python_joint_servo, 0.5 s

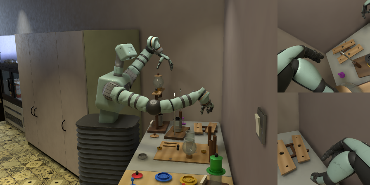R joints 76 39 -35 57 118 -83 24, 658 -115 199, -30 46 -84, 84 54 0, 20, tips 12 17 104, 13 62 105, 6 37 62. L joints 146 69 -81 116 154 -123 134, 378 117 452, -11 -2 -99, -96 -24 11, 81, tips 13 10 103, 18 -89 104, 3 -90 105. Torso joints 193. Base. Camera 602 -1947 697, -19 96 -20, 98 19 -3
right.servo_j([1.328, 0.689, -0.612, 1.001, 2.068, -1.450, 0.425])
right.gripper.move(0.020)
right.move_thumb(0.012, 0.017, 0.104)
right.move_index(0.013, 0.062, 0.105)
right.move_middle(0.006, 0.037, 0.062)
left.servo_j([2.547, 1.200, -1.406, 2.027, 2.680, -2.152, 2.338])
left.gripper.move(0.081)
left.move_thumb(0.013, 0.010, 0.103)
left.move_index(0.018, -0.089, 0.104)
left.move_middle(0.003, -0.090, 0.105)
torso.move(0.193)
base.move(0.000, 0.000, 0.000)

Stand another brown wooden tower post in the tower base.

right.servo_j([1.273, 0.750, -0.588, 0.939, 1.974, -1.362, 0.375])
right.move_thumb(0.013, 0.017, 0.104)
left.servo_j([2.547, 1.200, -1.406, 2.026, 2.680, -2.152, 2.338])
